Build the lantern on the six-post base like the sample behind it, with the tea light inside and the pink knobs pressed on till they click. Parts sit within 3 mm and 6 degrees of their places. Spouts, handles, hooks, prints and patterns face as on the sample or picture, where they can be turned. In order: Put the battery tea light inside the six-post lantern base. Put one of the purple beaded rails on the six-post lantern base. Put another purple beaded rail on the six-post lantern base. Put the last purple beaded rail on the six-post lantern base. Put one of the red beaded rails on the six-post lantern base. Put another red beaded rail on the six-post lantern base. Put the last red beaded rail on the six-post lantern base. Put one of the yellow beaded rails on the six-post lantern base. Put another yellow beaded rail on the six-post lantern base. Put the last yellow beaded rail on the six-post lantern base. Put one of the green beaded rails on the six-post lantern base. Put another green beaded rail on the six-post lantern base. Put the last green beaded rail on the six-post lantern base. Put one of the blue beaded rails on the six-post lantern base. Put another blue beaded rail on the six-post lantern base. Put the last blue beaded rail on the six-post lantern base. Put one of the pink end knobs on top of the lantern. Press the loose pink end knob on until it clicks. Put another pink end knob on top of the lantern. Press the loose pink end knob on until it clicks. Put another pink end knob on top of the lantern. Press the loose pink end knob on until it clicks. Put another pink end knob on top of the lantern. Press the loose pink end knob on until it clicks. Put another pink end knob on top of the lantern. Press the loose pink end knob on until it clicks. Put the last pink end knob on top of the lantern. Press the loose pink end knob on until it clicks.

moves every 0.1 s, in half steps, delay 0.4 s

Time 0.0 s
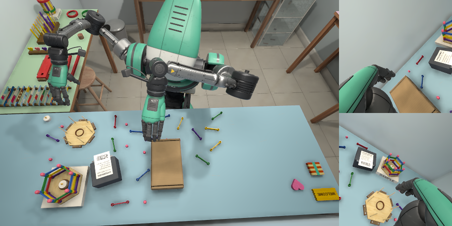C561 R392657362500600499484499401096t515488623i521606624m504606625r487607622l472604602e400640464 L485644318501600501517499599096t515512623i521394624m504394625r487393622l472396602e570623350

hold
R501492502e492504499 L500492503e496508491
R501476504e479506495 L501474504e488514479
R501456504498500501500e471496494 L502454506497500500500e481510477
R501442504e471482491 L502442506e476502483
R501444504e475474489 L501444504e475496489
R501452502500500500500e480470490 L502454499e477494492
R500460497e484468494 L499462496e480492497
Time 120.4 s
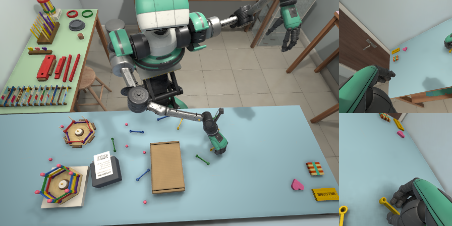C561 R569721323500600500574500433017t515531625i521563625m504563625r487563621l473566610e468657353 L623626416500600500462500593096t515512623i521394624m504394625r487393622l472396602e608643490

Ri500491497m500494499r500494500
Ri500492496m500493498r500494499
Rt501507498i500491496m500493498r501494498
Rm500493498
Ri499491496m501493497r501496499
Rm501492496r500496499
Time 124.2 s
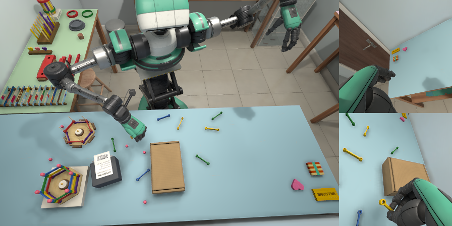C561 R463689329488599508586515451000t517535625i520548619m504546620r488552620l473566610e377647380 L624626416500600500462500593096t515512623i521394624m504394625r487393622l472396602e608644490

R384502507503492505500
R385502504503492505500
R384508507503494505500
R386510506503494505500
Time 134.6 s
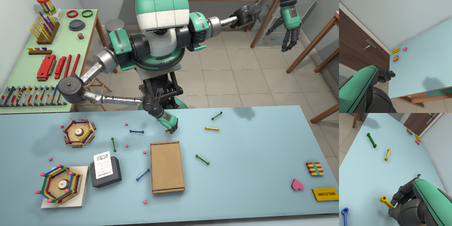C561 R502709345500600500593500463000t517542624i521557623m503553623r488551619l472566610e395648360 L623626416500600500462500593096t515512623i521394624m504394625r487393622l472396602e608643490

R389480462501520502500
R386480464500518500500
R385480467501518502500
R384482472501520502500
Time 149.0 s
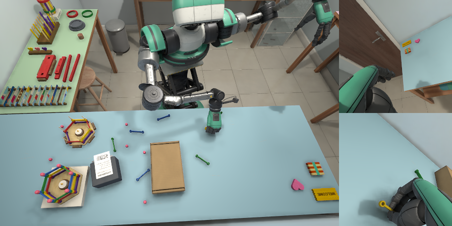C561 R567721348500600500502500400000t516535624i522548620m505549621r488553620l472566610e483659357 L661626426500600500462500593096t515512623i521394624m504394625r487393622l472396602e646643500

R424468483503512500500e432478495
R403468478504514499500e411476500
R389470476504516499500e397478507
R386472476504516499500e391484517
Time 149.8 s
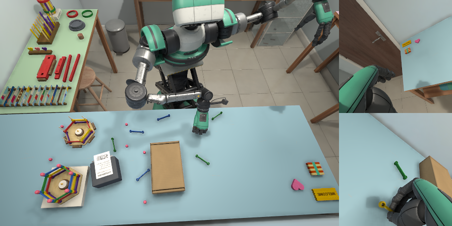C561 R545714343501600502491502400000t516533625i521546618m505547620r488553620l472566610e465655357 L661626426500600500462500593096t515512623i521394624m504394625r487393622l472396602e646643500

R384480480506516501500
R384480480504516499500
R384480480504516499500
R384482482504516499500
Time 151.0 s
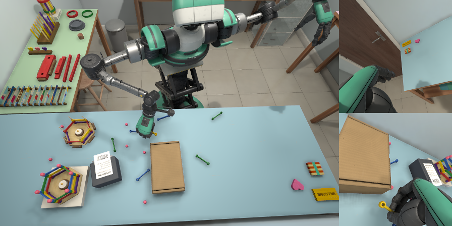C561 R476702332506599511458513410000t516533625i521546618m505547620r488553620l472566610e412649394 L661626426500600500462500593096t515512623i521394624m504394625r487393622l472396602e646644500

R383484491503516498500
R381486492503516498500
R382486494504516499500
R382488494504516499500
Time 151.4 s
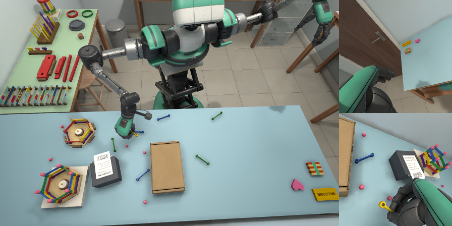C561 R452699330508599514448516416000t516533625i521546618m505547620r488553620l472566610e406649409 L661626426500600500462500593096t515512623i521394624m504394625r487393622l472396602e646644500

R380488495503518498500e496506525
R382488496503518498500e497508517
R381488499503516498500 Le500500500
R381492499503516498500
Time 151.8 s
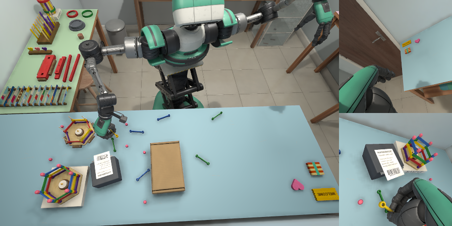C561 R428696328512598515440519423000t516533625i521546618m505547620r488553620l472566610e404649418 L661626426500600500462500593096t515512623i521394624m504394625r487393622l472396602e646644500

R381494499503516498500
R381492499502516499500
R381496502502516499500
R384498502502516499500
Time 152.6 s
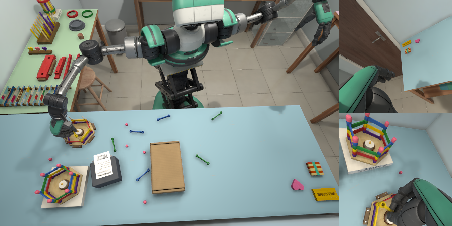C561 R381693328520597516425526439000t516533625i521546618m505547620r488553620l472566610e403650420 L661626426500600500462500593096t515512623i521394624m504394625r487393622l472396602e646643500

R486512501501502502500
hold
hold
hold
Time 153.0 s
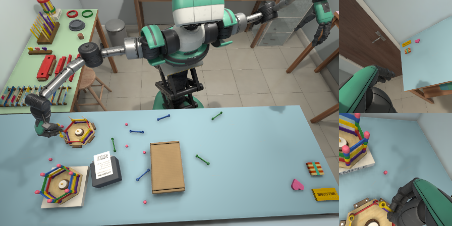C561 R365695329524596515421528446000t516533625i521546618m505547620r488553620l472566610e404649414 L661626426500600500462500593096t515512623i521394624m504394625r487393622l472396602e646643500

hold
R497504500500496503500
R497510500500494503500
R498514501
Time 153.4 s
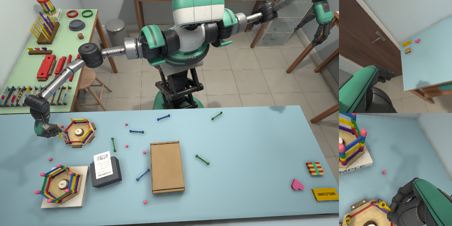C561 R364696329523596516420528447000t516533625i521546618m505547620r488553620l472566610e405649413 L661626426500600500462500593096t515512623i521394624m504394625r487393622l472396602e646643500

R500514500
R500514500
R500516500
R500530500
R500546500
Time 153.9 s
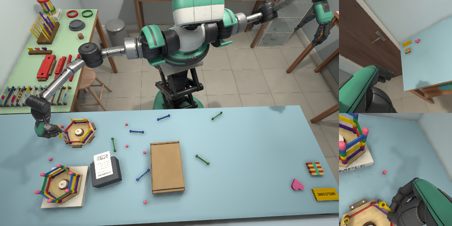C561 R363698329521596516421527444000t516533625i521546618m505547620r488553620l472566610e405649413 L661626426500600500462500593096t515512623i521394624m504394625r487393622l472396602e646643500

R500554500
R500552500
R500536500
R500518500
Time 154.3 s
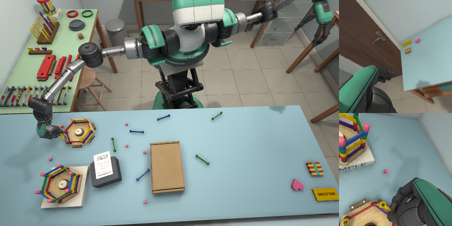C561 R363702329521596516421527444000t516533625i521546618m505547620r488553620l472566610e405649414 L661626426500600500462500593096t515512623i521394624m504394625r487393622l472396602e646643500

hold
hold
hold
Rt500505499i500498500m500502501
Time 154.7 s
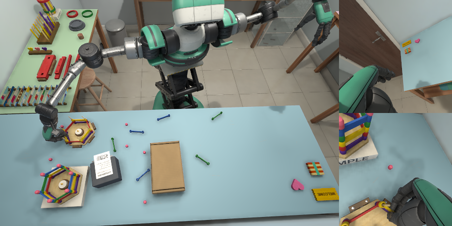C561 R363712329521596516421527444000t516533625i521546618m505547620r488553620l472566610e405650413 L661626426500600500462500593096t515512623i521394624m504394625r487393622l472396602e646643500

Rt500501500i500499500m500499500
R502500503t500499500i500501500m500501500r500501500l500501500
R505498504t500499500i500502500m500501500r500502500l500502500
R506498505t500498500i500503500m500503500r500503500l500503500
R506494505t500497500m500503500r500503500l500503500
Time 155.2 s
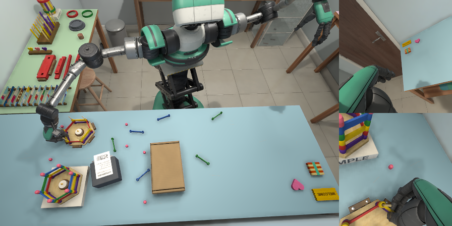C561 R363712329521596516421527444000t516533625i521546619m505547620r488553620l472566610e405650413 L661626426500600500462500593096t515512623i521394624m504394625r487393622l472396602e646643500

R505480504i500501500l500501500
R502460503m500501500l500499500e498502504
R501434502r500501500l500498500e498504501
R504416499
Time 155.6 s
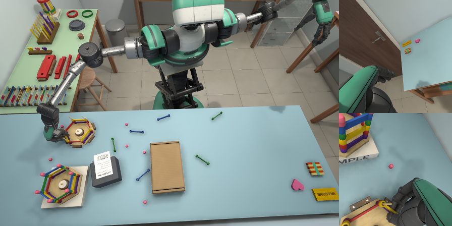C561 R364712329521596516421527445004t516531625i521550619m505550621r488555620l472568610e404650414 L661626426500600500462500593096t515512623i521394624m504394625r487393622l472396602e646643500

R525418497500500503500i500499499
R550434494497502507500m500499500
R580460492494504509500i500505503m500505502r500505501l500499500
R601480489494506509500t500501499i500509505m499508503
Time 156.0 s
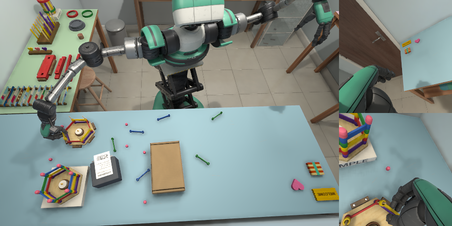C561 R364703330521596516421527444007t516529625i521551619m505552621r488557620l472568610e404650415 L661626426500600500462500593096t515512623i521394624m504394625r487393622l472396602e646644500

R611500487493506510500i500509505m499509503r500505501
R613514486493506510500t499502499i500506503m499506502l501499500e499504506
R614524487491506509500i500504502m500504502e500506497
R611530487493506507500i500503501
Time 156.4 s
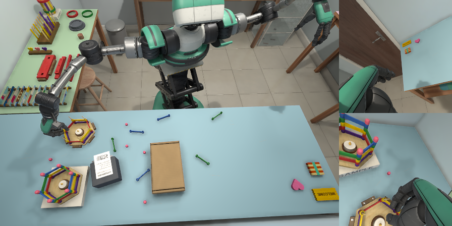C561 R376691328517598513419521445009t516529625i521553620m505554622r488559621l472567610e404649418 L661626426500600500462500593096t515512623i521394624m504394625r487393622l472396602e646644500

R609538488494506509500
R605542489494506509500
R601552489494506509500
R591558489494506509500
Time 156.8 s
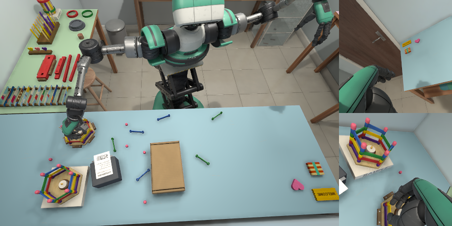C561 R398694325510599507415512448016t515531624i521561625m504562625r488563621l473566610e403649421 L661626426500600500462500593096t515512623i521394624m504394625r487393622l472396602e646644500

R573562492495504506500
R553556494496502505500
R528544497
R512530499
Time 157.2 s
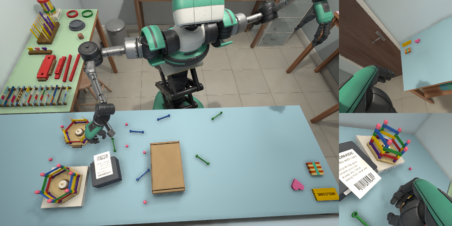C561 R418703323503600502413504452017t515531624i521562625m505562625r488563621l473566610e404649414 L661626426500600500462500593096t515512623i521394624m504394625r487393622l472396602e646644500

R502516499
hold
hold
hold
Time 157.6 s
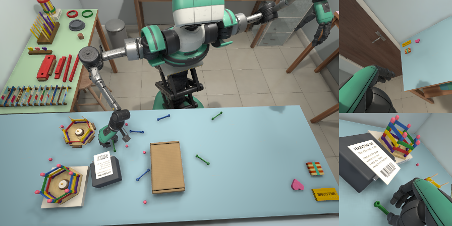C561 R428714321500600500412500453017t515531624i521562625m505562625r488563621l473566610e407649406 L661626426500600500462500593096t515512623i521394624m504394625r487393622l472396602e646644500

R498508501
R498516501
R497524500
R499524498
R500520500
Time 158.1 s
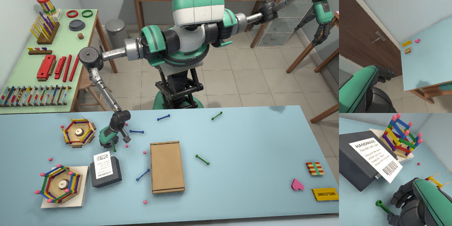C561 R428715321500600500412500453017t515531624i521562625m505562625r488563621l473566610e407649405 L661626426500600500462500593096t515512623i521394624m504394625r487393622l472396602e646644500

R500512500
hold
hold
hold
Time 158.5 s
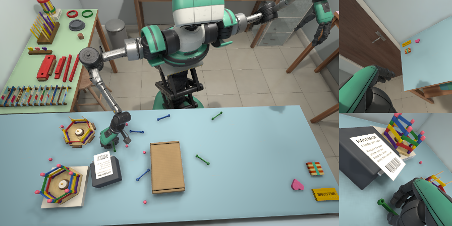C561 R428719321500600500412500453017t515531624i521562625m505562625r488563621l473566610e407649405 L661626426500600500462500593096t515512623i521394624m504394625r487393622l472396602e646644500

Rt502512499i500491497m499493499r499495500
hold
Rt502513498i500491497m500493498r500494500
Rt502512496i500491496m501493497r501494499
Rt502517494m501492496r501494499
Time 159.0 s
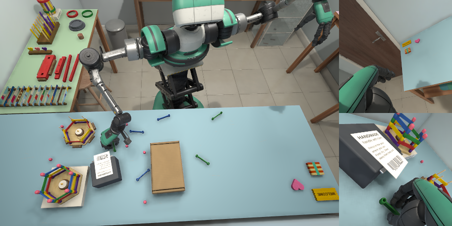C561 R428721321500600500412500453016t515531624i521562625m505562625r488563621l473566610e407649404 L661626426500600500462500593096t515512623i521394624m504394625r487393622l472396602e646644500

Rt502519492m501492496
Rm500492496r500498499
Rt501519492i499491496r500498498
Rm500492495
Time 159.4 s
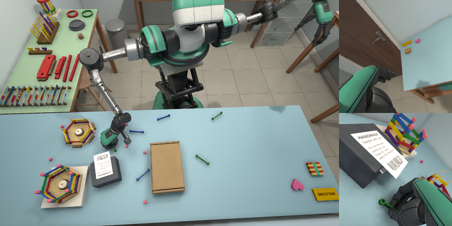C561 R428721321500600500412500453000t517540624i522555622m504555624r488555621l473566610e407649404 L661626426500600500462500593096t515512623i521394624m504394625r487393622l472396602e646644500

Ri499492497m500491495r500498498
hold
hold
R498484501500502500500
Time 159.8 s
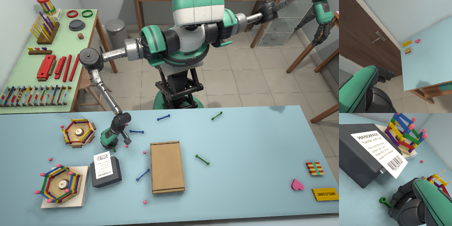C561 R428721321500600500412500453000t517541623i522555623m504554623r488552620l473566610e407649404 L661626426500600500462500593096t515512623i521394624m504394625r487393622l472396602e646644500

R492464503500504500500
R479436508499508498500
R460420516499514498500e487502537
R436416524499522498500
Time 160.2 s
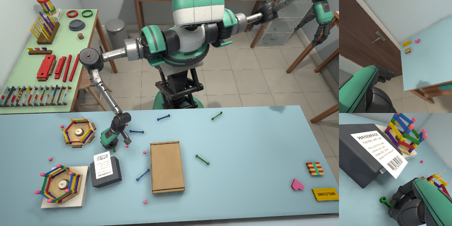C561 R428721321500600500412500453000t517541624i522556623m503552623r488551618l473566610e407649404 L661626426500600500462500593096t515512623i521394624m504394625r487393622l472396602e646644500

R421424530500530497500
R408436534502534499500
R402444536502536499500
R399456538500536497500
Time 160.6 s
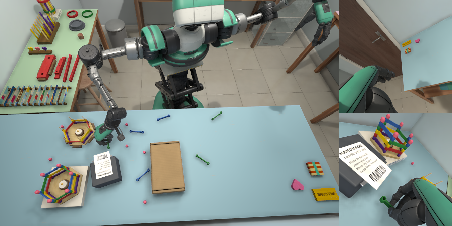C561 R422708323501600499409500459000t518541624i522556623m503552622r488551618l473566610e406649409 L661626426500600500462500593096t515512623i521394624m504394625r487393622l472396602e646644500

R396464540499538498500
R393470540499540498500
R392478541499540498500
R392488541499540498500e499504516
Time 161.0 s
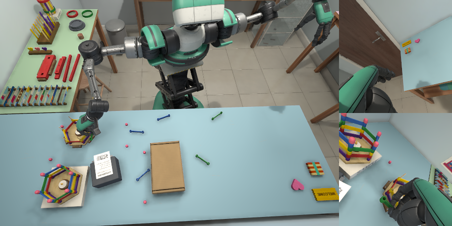C561 R404695330502600499402502482000t518541624i522556623m503552622r488551618l473566610e404649417 L661626426500600500462500593096t515512623i521394624m504394625r487393622l472396602e646644500

R393498540500540500500e500506510
R407510535500534500500
R424520528498528501500
R451528518498518501500
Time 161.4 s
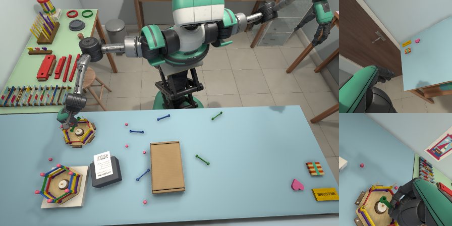C561 R382690338504600497400504509000t518541624i522556623m503552622r488551618l473566610e403649422 L661626426500600500462500593096t515512623i521394624m504394625r487393622l472396602e646644500

R477526509
R494516502501502502500
hold
hold
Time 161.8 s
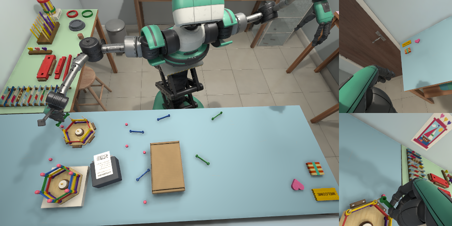C561 R364692345504600496405505531000t518541624i522556623m503552622r488551618l473566610e403649423 L661626426500600500462500593096t515512623i521394624m504394625r487393622l472396602e646643500

hold
R501504502496492501500
R501508502491484501500
R501510502492486503500
